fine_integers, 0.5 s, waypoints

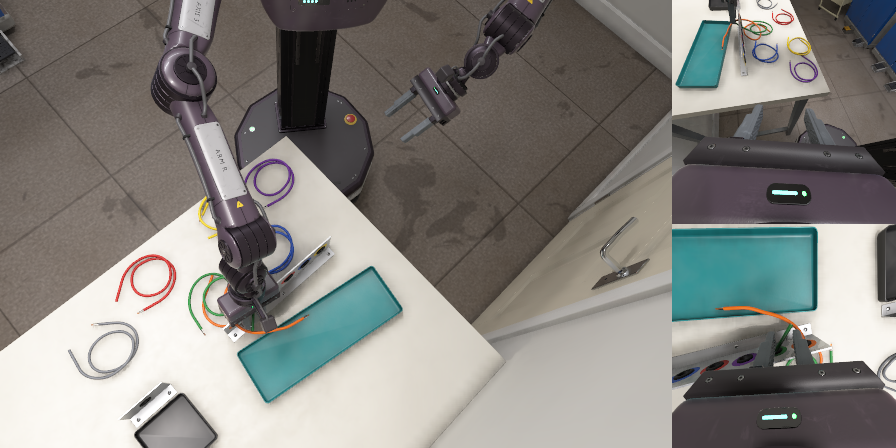R 718 -237 68, 26 0 -97, 42 -90 12, 25. L 369 124 188, 25 -75 -61, -95 -32 0, 60. Camera 894 -195 1136, -31 14 -94, 17 98 9
71815,-23732,6839,29750,6898,3943,2464,36860,12433,18755,19758,-14273,9699,5966

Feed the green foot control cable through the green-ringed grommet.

71538,-22242,5106,29729,6920,3488,2464,36903,12520,18723,19747,-14264,9708,5966
